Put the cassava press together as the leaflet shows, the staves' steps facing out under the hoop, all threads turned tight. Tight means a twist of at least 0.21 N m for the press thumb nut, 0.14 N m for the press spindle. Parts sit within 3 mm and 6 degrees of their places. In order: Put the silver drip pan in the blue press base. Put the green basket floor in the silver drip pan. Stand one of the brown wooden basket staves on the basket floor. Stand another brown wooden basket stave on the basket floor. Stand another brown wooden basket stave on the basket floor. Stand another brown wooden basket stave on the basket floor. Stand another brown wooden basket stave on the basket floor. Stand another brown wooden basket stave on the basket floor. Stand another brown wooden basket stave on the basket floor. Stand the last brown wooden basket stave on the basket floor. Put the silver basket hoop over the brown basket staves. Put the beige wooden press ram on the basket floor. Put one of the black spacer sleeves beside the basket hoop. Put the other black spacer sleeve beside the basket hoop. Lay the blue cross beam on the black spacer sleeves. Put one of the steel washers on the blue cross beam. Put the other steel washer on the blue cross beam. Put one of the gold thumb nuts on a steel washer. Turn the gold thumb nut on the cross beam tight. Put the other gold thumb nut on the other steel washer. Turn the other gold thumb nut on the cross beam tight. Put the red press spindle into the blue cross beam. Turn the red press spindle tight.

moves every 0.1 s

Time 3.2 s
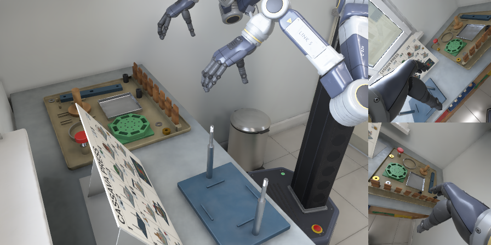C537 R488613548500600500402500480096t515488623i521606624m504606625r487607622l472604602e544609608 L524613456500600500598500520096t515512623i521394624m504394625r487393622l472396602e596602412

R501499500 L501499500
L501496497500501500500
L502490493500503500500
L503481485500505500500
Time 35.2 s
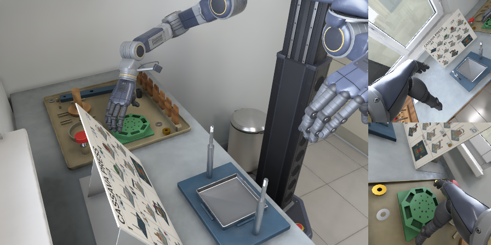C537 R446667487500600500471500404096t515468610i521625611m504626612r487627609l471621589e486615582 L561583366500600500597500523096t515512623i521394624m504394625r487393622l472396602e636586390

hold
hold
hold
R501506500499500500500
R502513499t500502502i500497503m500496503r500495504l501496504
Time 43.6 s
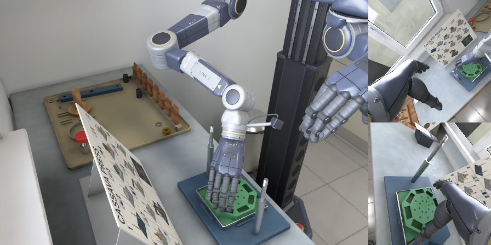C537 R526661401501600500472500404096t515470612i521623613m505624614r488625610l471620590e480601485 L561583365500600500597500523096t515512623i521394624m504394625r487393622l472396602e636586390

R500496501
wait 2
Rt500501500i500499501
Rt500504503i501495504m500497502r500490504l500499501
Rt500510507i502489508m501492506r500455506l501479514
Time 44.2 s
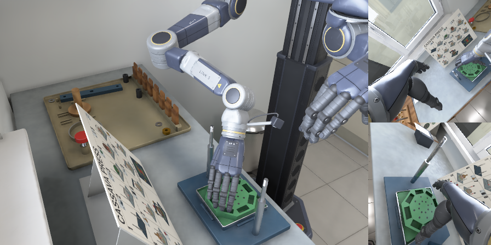C537 R526661401501600500472500404096t515472614i522620615m505623615r488618612l471619591e480600485 L561583365500600500597500523096t515512623i521394624m504394625r487393622l472396602e636586390

Rt498515509i502487509m501486510r501424482l505442512
Rt498514507i502488507m502486509r502432459l508425483
Rt501509504i501492504m501490505r502464454l506446457
Rr501491473l503478462
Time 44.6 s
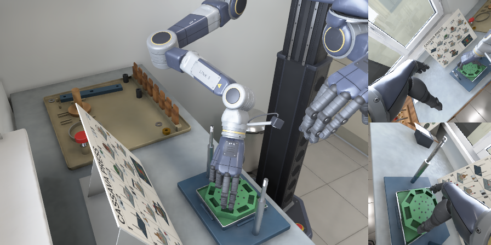C537 R526661401501600500472500404096t515487623i524607624m506607625r490541572l478539570e480600485 L561583365500600500597500523096t515512623i521394624m504394625r487393622l472396602e636586390

Rt501501501r501499493l501497484
Rr500500498l501500497
Rr500500498l501500498
Rt500502501i500496501m500497500l500501496
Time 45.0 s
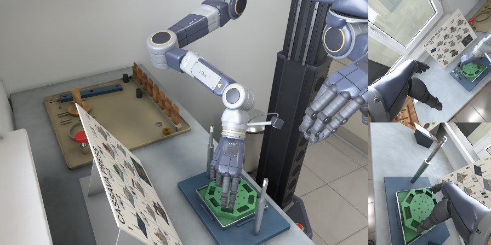C537 R526661401501600500472500404096t515488623i524606624m506607625r490540567l479539562e480600485 L561583365500600500597500523096t515512623i521394624m504394625r487393622l472396602e636586390

R501495506500497500500t500510501i500487501m500489500
R503489512500494501500t500513502i500486501m500487501
R505479522500488502500t500513501i500488500m500487501
R507470533500482503500t500511500i500489500m500488500e480481517
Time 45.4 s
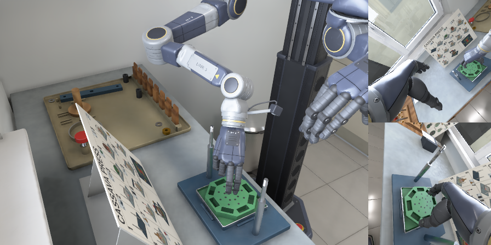C537 R528654407499600500486500401073t515502625i524589625m506592626r490540566l479539559e476598488 L561583365500600500597500523096t515512623i521394624m504394625r487393622l472396602e636586390

R509462541500478505500t500510500i500488500m500488500e478474520
R510458545500476506500t500510500i500488500m500488500e479471522
R511456547500474505500t500510500i500488500m500488500e481472525
R510457548500473505500t500509500i500488500m500488500e481471529
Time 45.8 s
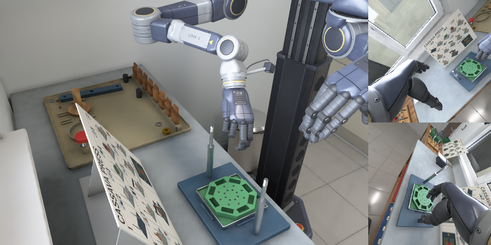C537 R532636427491600497523499403045t515514625i524574626m506576626r490540566l479539559e466586498 L561583365500600500597500523096t515512623i521394624m504394625r487393622l472396602e636586390

R507461549499473506500t500509500i500494500m500489500
R503466550499471506500t500510500i500495500m500495500
R498473549498470505500t500501499
R494481548497470505500t501507498i499494499m500495498r500500498l500500499
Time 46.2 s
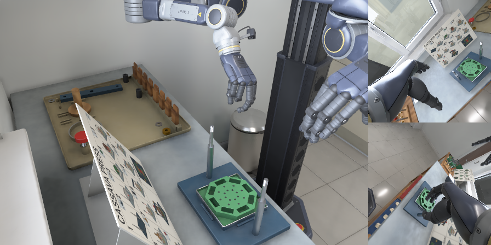C537 R532623447485598488562500422031t515522624i524567626m506569625r490540566l479539559e459578515 L561583365500600500597500523096t515512623i521394624m504394625r487393622l472396602e636586390

R489490546496470505500t500504500i500499500m500498500r500500499l500499500
R484497544496470504500t500508499i500497499m500497499l501500500
R479503541496470503500t500498501i500502501m500501501e503528563
R474508539495471503500t500499500i500502500r500500501e511533563
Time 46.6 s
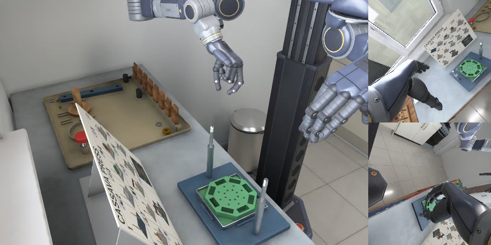C537 R524622465487596474590500457024t515527624i523566626m506566625r490540565l479539559e457586542 L561583365500600500597500523096t515512623i521394624m504394625r487393622l472396602e636586390

R469513537495471502500l500500501e518538559
R465518535495470501500e523537549
R460523532494469501500e524532539
R456527530494470500500e522525528
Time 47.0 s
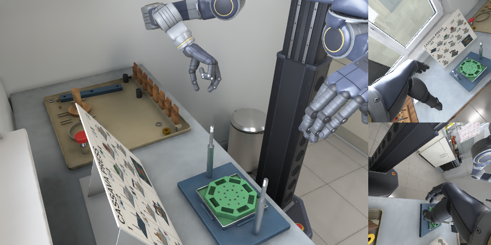C537 R510629478498593463600500495025t515526624i524567625m506566626r490540566l479539560e466601565 L561583366500600500597500523096t515512623i521394624m504394625r487393622l472396602e636586390

R454530529495470500500e516518517
R453532529495470499500e509511508
R458530526496474499500e502503502
R466526521497479499500e495491499
